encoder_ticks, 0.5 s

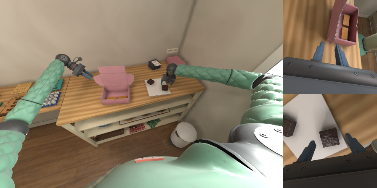R joints 61 67 -78 110 60 -74 68, 722 -428 82, 22 -9 -97, -36 -93 0, 84. L joints 52 37 -41 80 97 -95 -67, 865 234 191, -19 -64 -74, -98 18 9, 30. Torso joints 806. Base. Head -15 49. Camera 140 -22 711, 63 -17 -76, -26 -97 0
2737,2806,1158,3305,2733,1208,2825,84,2635,2469,1578,2955,3150,972,1290,30,806,0,0,2048,1878,2605

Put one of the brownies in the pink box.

2717,2795,1153,3290,2711,1231,2825,78,2636,2469,1578,2954,3150,972,1290,30,806,0,0,2048,1880,2605
